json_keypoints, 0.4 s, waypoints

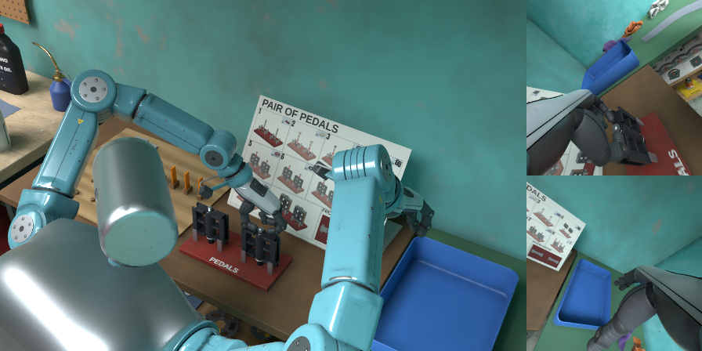R 422 -340 361, 0 0 -100, 97 -26 0, 96, tips 15 -12 123, 21 106 124, 4 106 125. L 500 9 113, 0 1 -100, -42 91 1, 11, tips 17 -29 107, 18 -66 107, 6 -43 74. Base. Camera -293 -671 1067, 61 52 -60, 66 -75 1
{"right": {"points": [422.0, -339.7, 481.1, 365.9, -324.7, 361.1, 478.0, -354.6, 361.0], "thumb": [15.0, -12.1, 123.1], "index": [21.2, 105.6, 124.2], "middle": [4.0, 106.3, 125.3]}, "left": {"points": [500.1, 8.0, 233.5, 493.3, 23.0, 113.6, 506.2, -5.0, 113.3], "thumb": [17.5, -28.7, 106.7], "index": [17.6, -65.7, 107.4], "middle": [5.9, -43.4, 73.9]}, "base": [0.0, 0.0, 0.000]}

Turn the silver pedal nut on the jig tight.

{"right": {"points": [421.8, -340.2, 481.0, 365.8, -325.2, 361.0, 477.9, -355.0, 361.0], "thumb": [15.0, -12.0, 123.1]}, "left": {"points": [499.2, 11.2, 234.5, 487.1, 20.7, 114.6, 511.4, 2.2, 114.5], "thumb": [17.4, -28.7, 106.7], "index": [17.1, -65.9, 107.1], "middle": [5.8, -43.7, 73.9]}}
